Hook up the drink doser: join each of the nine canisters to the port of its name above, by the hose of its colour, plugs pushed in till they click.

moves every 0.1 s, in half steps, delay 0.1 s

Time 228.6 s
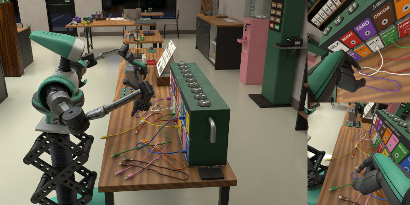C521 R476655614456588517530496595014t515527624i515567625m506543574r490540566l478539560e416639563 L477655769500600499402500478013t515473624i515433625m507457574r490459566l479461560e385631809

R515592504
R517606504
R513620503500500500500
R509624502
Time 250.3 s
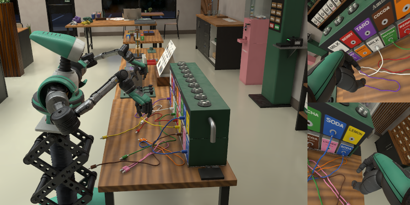C521 R486653606500600504597501475013t515527625i515567625m506543574r490540566l479539559e403635556 L477655769500600499402500478013t515473624i515433625m507457574r490459566l479461560e385631809

R488504480490474500500
hold
hold
R500500500
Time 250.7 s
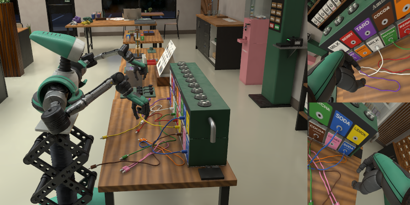C521 R484654603500600500599500487013t515527625i515567625m506543574r490540566l479539559e398634555 L477655769500600499402500478013t515473624i515433625m507457574r490459566l479461560e385631809

hold
B500496500
B500485501
B501470503
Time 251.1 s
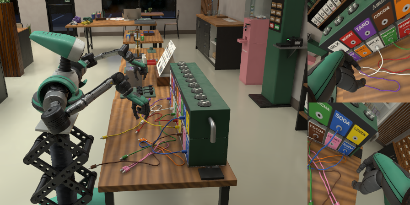C521 R484654603500600499599500486013t515527625i515567625m506543574r490540566l479539559e398634553 L477655768500600499402500478013t515473624i515433625m507457574r490459566l479461560e385631807

B502458504
B502454504
B502459504
B501471503
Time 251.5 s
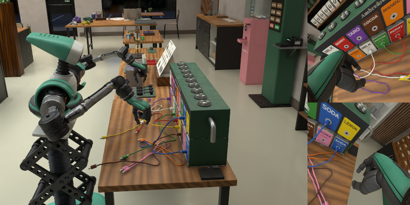C521 R487655584500600500599500487013t515527625i515567625m506543574r490540566l479539559e401634536 L478654749500600500403500477013t515473624i515433625m507457574r490459566l479461560e385631790

B500487502
hold
hold
hold
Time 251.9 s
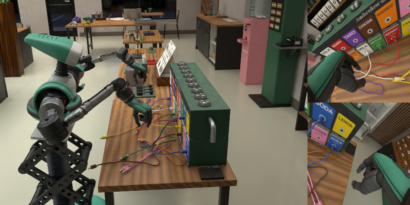C521 R487654584500600500599500488013t515527625i515567625m506543574r490540566l479539559e402634533 L477655749500600499403500477013t515473624i515433625m507457574r490459566l479461560e384631787

hold
hold
hold
hold
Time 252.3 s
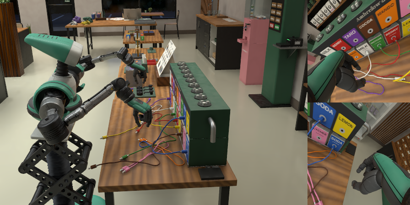C521 R487654582500600500599500488013t515527625i515567625m506543574r490540566l479539559e402634533 L478655748500600500403500477013t515473624i515433625m507457574r490459566l479461560e384631787

hold
hold
hold
L491496470497514500500
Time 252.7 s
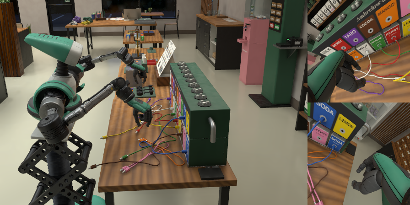C521 R487654583500600500599500488013t515527625i515567625m506543574r490540566l479539559e402634533 L478655748500600499403500477013t515473624i515433625m507457574r490459566l479461560e384631787

L483496439494528498500
L474504409491540498500
L469514391488544498500
L467522377487548500500
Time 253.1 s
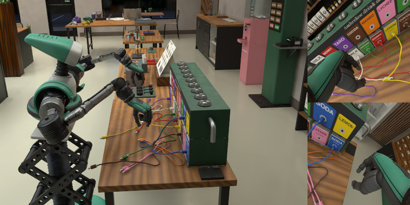C521 R487654583500600500599500488013t515527625i515567625m506543574r490540566l479539559e402634533 L472656729500600493400501505013t515473624i515433625m507457574r490459566l479461560e385631787

L465526373487546500500
L467528371487546503500
L467530371487544503500
L467532371489544504500e565512484
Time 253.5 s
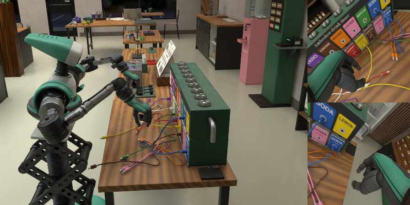C521 R487654583500600500599500488013t515527625i515567625m506543574r490540566l479539559e402634533 L466661706496599486405501532013t515473624i515433625m507457574r490459566l479461560e393633785

L464534371489542504500e572510476
L465532373489542504500
L465534373491542505500
L465538373491542505500
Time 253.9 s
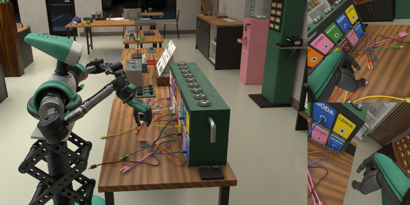C521 R487654583500600500599500488013t515527625i515567625m506543574r490540566l479539559e402633533 L458668680488598482419501558013t515473624i515433625m507457574r490459566l479461560e409637779

L465538373491542505500
L465538373492542506500e590534429
L465538373491542508500e587532417
L465540373491542508500e579534407
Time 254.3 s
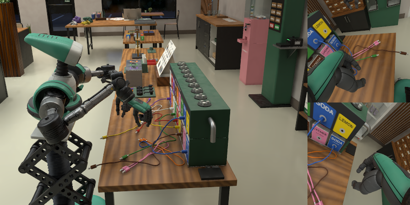C521 R487654583500600500599500488013t515527625i515567625m506543574r490540566l479539559e402634533 L450676654478596482440501580013t515473624i515433625m507457574r490459566l479461560e428644764

L465542373492542509500
L464544374494542508500
L464546374494542508500
L463548376495542509500
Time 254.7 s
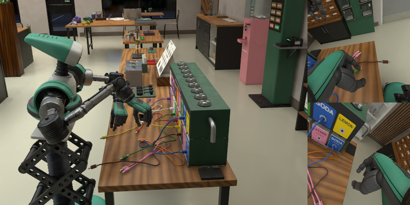C521 R487654583500600500599500488013t515527625i515567625m506543574r490540566l479539559e402634533 L442684629467593486466502594013t515473624i515433625m507457574r490459566l479461560e440652742

L462550377495544512500
L459556383495546512500
L460560392497546510500e502532366
L462560417498540509500e495514390
